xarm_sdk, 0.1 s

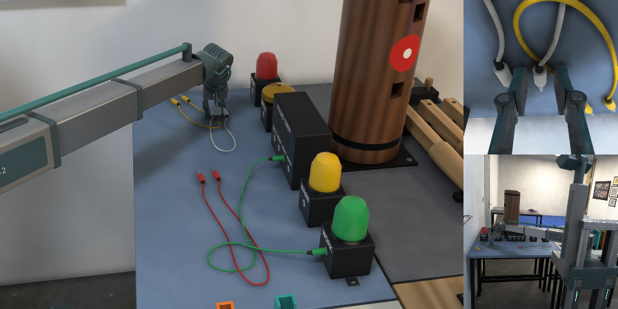R 663 750 23, 1 42 -91, -100 3 0, 28. Base. Camera 470 -678 792, 15 83 -54, 99 -17 1
arm.set_servo_cartesian([662.7, 749.7, 22.8, -179.8, 24.8, -91.6])
arm.set_gripper_position(245)
base.move(0.0, 0.0, 0.0)

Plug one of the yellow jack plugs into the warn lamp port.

arm.set_servo_cartesian([662.9, 749.6, 22.6, -179.8, 24.8, -91.6])
arm.set_gripper_position(0)
base.move(0.0, 0.1, 0.0)
